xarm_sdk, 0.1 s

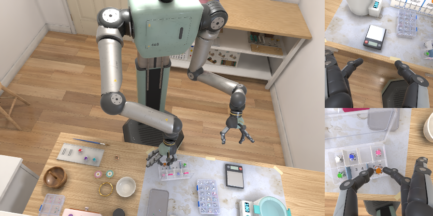R 534 -71 63, 34 -16 -93, -22 -97 9, 20, tips 0 -21 145, 23 91 138, 0 17 146, -23 91 138. L 521 300 148, 59 -11 -80, -17 -98 0, 75, tips 0 48 145, 23 -102 130, 0 -45 146, -23 -102 130. Base. Camera 910 -250 1159, -54 19 -82, 23 97 7
right.set_servo_cartesian([534.1, -71.3, 63.4, 174.7, -21.6, -10.7])
right.set_gripper_position(136)
right.move_thumb(0.0, -20.9, 144.6)
right.move_index(23.0, 91.1, 138.5)
right.move_middle(0.0, 16.9, 146.3)
right.move_ring(-23.0, 90.6, 138.1)
left.set_servo_cartesian([521.1, 300.3, 147.9, 179.8, -36.8, -9.8])
left.set_gripper_position(507)
left.move_thumb(0.0, 47.6, 144.9)
left.move_index(23.0, -101.6, 130.1)
left.move_middle(0.0, -45.4, 146.5)
left.move_ring(-23.0, -101.6, 130.1)
base.move(0.0, 0.0, 0.0)

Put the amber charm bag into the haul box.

right.set_servo_cartesian([534.4, -71.6, 53.5, 174.7, -21.6, -10.7])
right.set_gripper_position(36)
right.move_thumb(0.0, -18.2, 143.9)
right.move_index(23.0, 95.5, 134.3)
right.move_middle(0.0, 12.1, 145.0)
right.move_ring(-23.0, 91.4, 137.3)
left.set_servo_cartesian([521.1, 300.4, 147.8, 179.8, -36.8, -9.8])
left.set_gripper_position(506)
left.move_thumb(0.0, 47.0, 144.9)
left.move_index(23.0, -103.1, 128.7)
left.move_middle(0.0, -45.4, 146.4)
left.move_ring(-23.0, -103.1, 128.7)
